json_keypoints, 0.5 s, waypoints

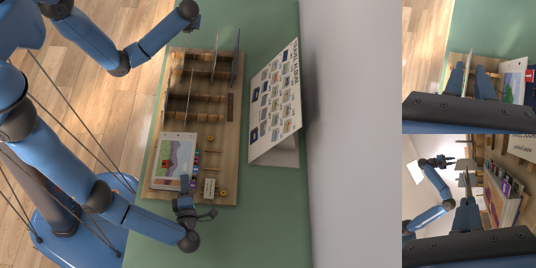R 467 -98 96, -11 99 -3, 9 -2 -100, 2. L 444 545 202, -7 55 -83, 99 -6 -12, 24. Base. Camera 545 -805 1399, -2 57 -82, 100 4 0
{"right": {"points": [480.2, -217.3, 99.5, 465.8, -98.0, 107.3, 467.7, -98.3, 85.6]}, "left": {"points": [452.3, 479.4, 302.2, 465.9, 544.0, 199.6, 422.4, 546.5, 204.8]}, "base": [0.0, 0.0, 0.000]}

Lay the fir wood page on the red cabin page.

{"right": {"points": [471.0, -217.7, 80.5, 457.3, -98.3, 88.8, 457.4, -98.6, 68.8]}, "left": {"points": [452.3, 479.6, 302.1, 465.9, 544.1, 199.5, 422.4, 546.6, 204.7]}, "base": [0.1, 0.0, 0.000]}
